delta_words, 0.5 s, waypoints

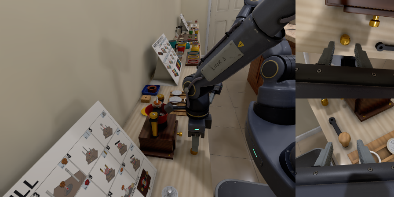R 201 415 633, -48 64 -60, -78 0 62, 50. L 125 434 425, 1 100 0, 24 0 97, 42. Base. Camera 1285, -5 50 87, 100 9 0

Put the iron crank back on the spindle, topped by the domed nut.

R left 21 down 29 near 28 tipaway 0 L left 1 down 36 away 1 tipaway 0 B500500500
